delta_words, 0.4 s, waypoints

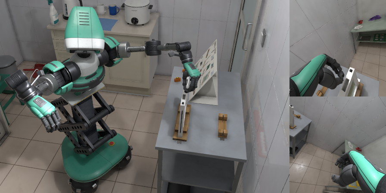R -384 834 894, 0 100 0, 89 0 -46, 30, tips 15 25 125, 21 69 125, 4 69 126, -13 70 121, -27 72 109. L 217 949 1283, -17 96 -22, -62 7 78, 15, tips 16 -29 124, 23 -60 126, 6 -58 126, -10 -43 56, -22 -42 51. Base. Camera 2049, -1 61 79, 100 1 0

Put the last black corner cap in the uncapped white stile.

R right 0 close 1t500500500i500500501m500500500r500500500l500500500 L left 14 down 13 near 24 tipaway 1 ccw 5 close 14t500487496i499508497m499506497r500501500l500500500 B500500500
